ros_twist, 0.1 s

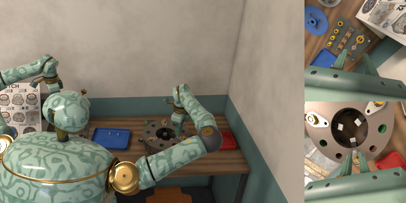R 541 -343 132, 0 0 -100, 98 -18 0, 19. L 502 268 200, 1 0 -100, 73 68 0, 44. Base. Camera -512 -495 991, 81 22 -55, 27 -96 2

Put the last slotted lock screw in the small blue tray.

right_twist: {linear: {x: 0.003, y: 0.005, z: -0.024}, angular: {x: 0.00, y: 0.00, z: 0.00}}
right_gripper: {position: 0.019}
left_twist: {linear: {x: 0.000, y: 0.000, z: 0.000}, angular: {x: 0.00, y: 0.00, z: 0.00}}
left_gripper: {position: 0.044}
cmd_vel: {linear: {x: 0.000, y: 0.000}, angular: {z: 0.00}}
